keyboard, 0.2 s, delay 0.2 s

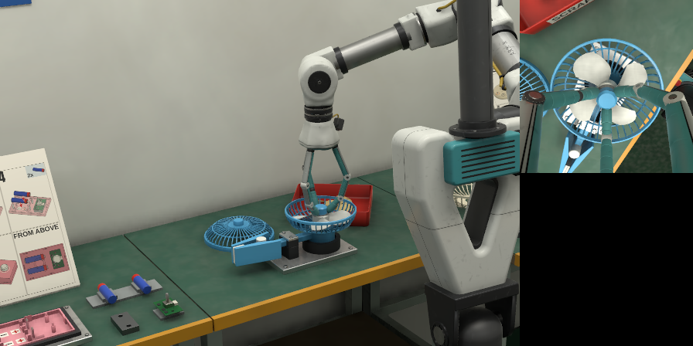R 102 720 1747, 0 100 0, 42 0 -91, 22, tips 0 -17 198, 15 8 198, -15 9 199. Camera 1624, -1 34 94, 100 4 0

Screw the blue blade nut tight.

> e25 x15
